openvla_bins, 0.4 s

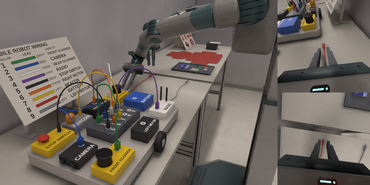R 91 -210 1648, 8 85 52, 90 17 -41, 25. L -83 -32 1346, -36 84 -41, -89 -17 42, 25. Base. Camera 542, 0 -92 -39

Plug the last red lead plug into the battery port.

128 128 128 128 128 128 50 116 149 110 129 126 127 50 128 128 128
